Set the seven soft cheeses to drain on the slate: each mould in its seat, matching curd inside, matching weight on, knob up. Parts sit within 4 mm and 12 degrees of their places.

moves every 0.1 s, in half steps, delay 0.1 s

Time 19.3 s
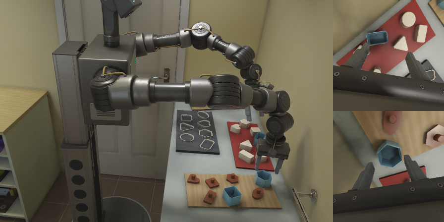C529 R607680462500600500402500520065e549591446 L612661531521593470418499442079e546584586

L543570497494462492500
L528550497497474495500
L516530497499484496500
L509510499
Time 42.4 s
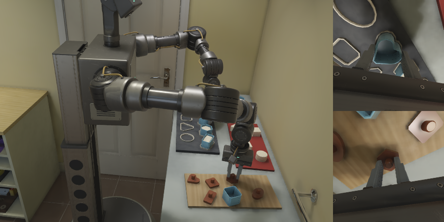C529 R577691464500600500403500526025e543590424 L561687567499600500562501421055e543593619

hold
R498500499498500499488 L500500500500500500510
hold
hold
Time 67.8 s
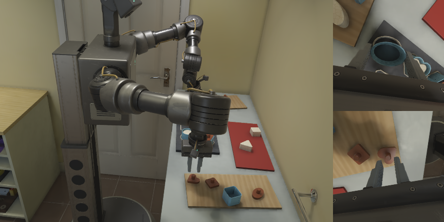C529 R536683461500600500400500499025e533588406 L558680590541590517538500407071e538581625

R502516501 L516508508
R500522500 L515506507
R500526500 L509512505500498500500
R500528500 L504522501
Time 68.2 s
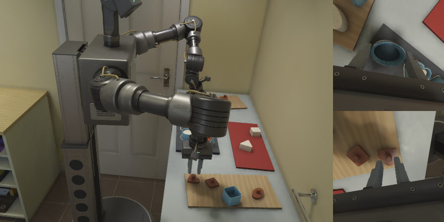C529 R537686461500600500400500499025e533590406 L561682592540590517538500407071e537582628

R498526499 L500526500500500500500
R500518500 L500524500
R499510502 L500514500
R499504502 L498506499
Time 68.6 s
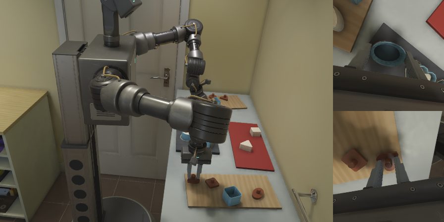C529 R537691460500600500400500499025e534594407 L562686592540590517538500408071e538587628

hold
hold
R500500500
R500500500500500500488 L500500500500500500510
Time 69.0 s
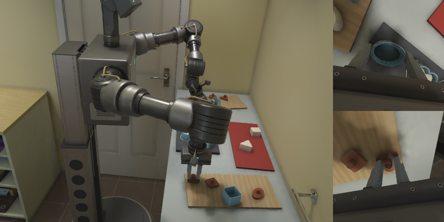C529 R537691461500600500400500499025e534595407 L562687592540590517538500408071e538587628

hold
hold
hold
R500500500500500500497
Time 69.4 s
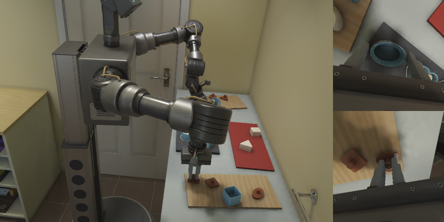C529 R537691461500600500400500499015e534595407 L562687592540590517538500408081e538587628

L500500500
R503494505500502500500 L500496500
R506482513500504500500 L500488500
R513462530500510500500 L503472499499500502500
R520440547500518500500 L507454498
R526426561500524500500 L516442495499500504500
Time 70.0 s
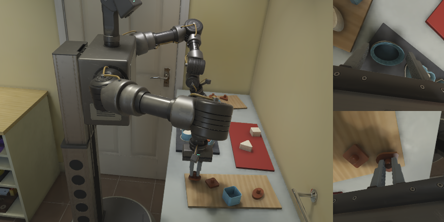C529 R538688464500600500400500503014e536592409 L562684591540590517538500408081e538585628

R531424571500528500500e521436564 L528440490497498508500
R536432582499530502500e523442577 L546452483494498513487
R542444590499534502500e523442590 L563468476492498516500e497478489
R543462594500536500500e520452597 L575486472492496518500
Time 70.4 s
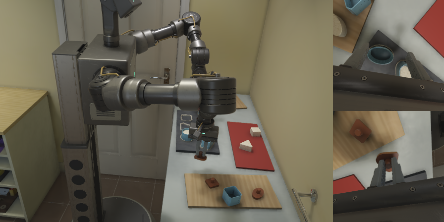C529 R545672478500600500403500522014e540580423 L568673589535593515539500408081e535577629

R545480599501536498500e522472600 L582496468491496520500
R545496599500538500500e523498602 L585506467489496522500
R545506599500538500500e521514595 L585512467489496522500
R547512600500538500500e518522599 L585516467489496522500
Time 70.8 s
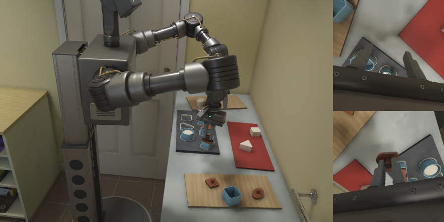C529 R553667496500600500410500544014e545573443 L582671584522597510541501409068e539578621

R546514597501536498500e512524599 L580514469491496520500
R540512589501534498500e506524590 L570508473492496516500
R532506574503528499500e500518576 L556504478494496513500
R524502554503520499500 L540498486496498507500
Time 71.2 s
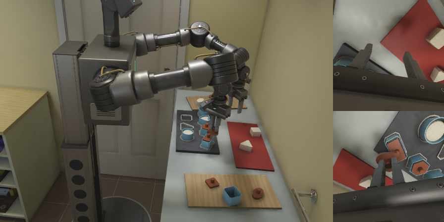C529 R563670519499600499428500569014e548578465 L601675576504600503544501410068e545585601

R514500534501514498500 L525496489497498503500
R506500519 L513498494
R504498508500502500500 L504500499
L502500501500500500500
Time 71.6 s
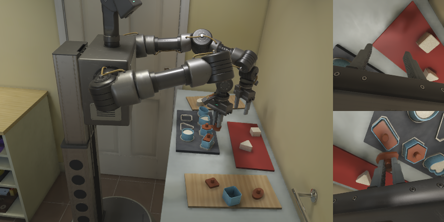C529 R567670527500600500436500577014e547580473 L607674574500600500545500411068e547590589

hold
hold
L500498500
B500500504
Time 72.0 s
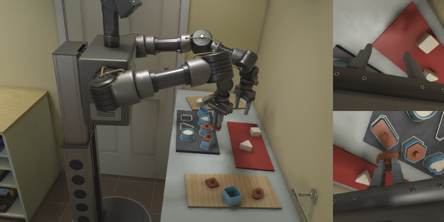C529 R567670528500600500436500577014e547580474 L607674574500600500545500411068e547591588

B500500517
B500500535
R498500506 L498500506 B500500551
L499500510 B500500561
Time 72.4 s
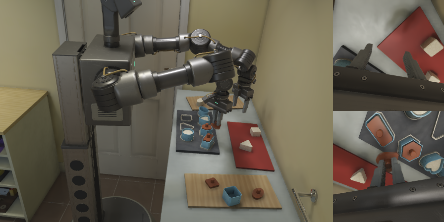C529 R567670533500600500433500574014e549580479 L604674581500600500549501413068e544591593

L497500508 B500500565
B500500562
B500500552
B500500537
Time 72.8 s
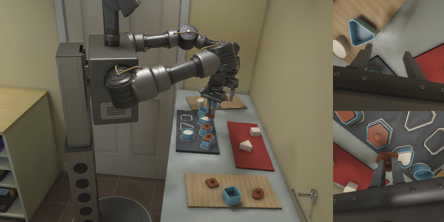C529 R564670556500600500421500562014e556580501 L592675610500600500563500422068e529590613

L502498494 B500500519
hold
R502500494 L503500492
L501500496
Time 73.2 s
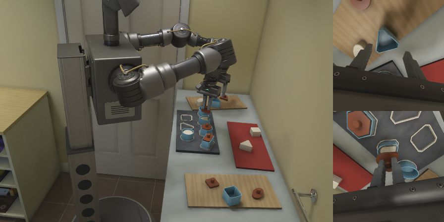C529 R560670568500600499416500554014e557580510 L583674624500600500570500429068e522590619

hold
hold
hold
hold
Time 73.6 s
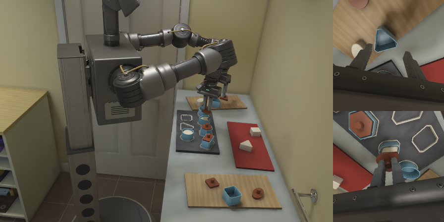C529 R560670567500600500416500554014e557580509 L584674623500600500570500428068e522591619

hold
R500504500 L497504501
R497510503500498500500 L497512503500498500500
R496518505 L496526505
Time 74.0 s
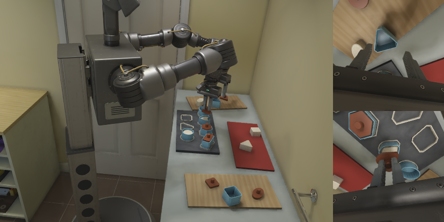C529 R560671567500600500416500554014e557580509 L584675623500600500570500428068e522591619

R496526505501498498500 L496536505500498500500
R499534502 L497544503
R500536500 L500546500
R501532498 L499542497
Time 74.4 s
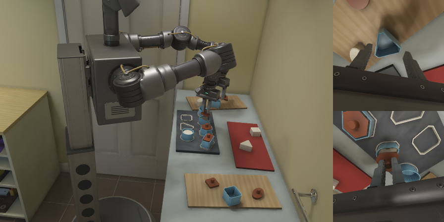C529 R560676568500600500415500553014e558584510 L583681624500600500571500429068e522595620

R500524500 L499532497
R498514499 L500518500
R498506499
L500500500
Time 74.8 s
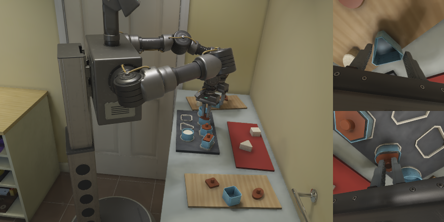C529 R560681568500600500415500553014e558588511 L583689624499600500571500429068e523600619

hold
R500500500500500500510 L500500500500500500489
hold
hold
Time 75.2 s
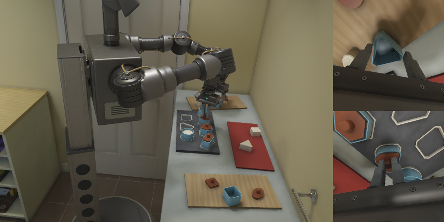C529 R560682567500600500415500553020e558588511 L583689624500600500571500429068e523600619

hold
R500494500 L497496497
R500484500 L494488492500498500500
R500474494500498500500 L489474484500494500500
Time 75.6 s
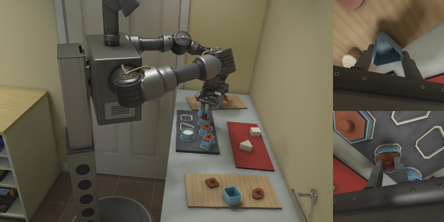C529 R560681567500600500415500553024e558588511 L583689624500600500571500429058e523600619

R500464481500496500500 L480458472501490498500
R501466460500492500500 L471444461500488500500
R504480436500488500500e519474441 L466438451500486500500
R507494414499484502537e526480422 L462440443500482500500
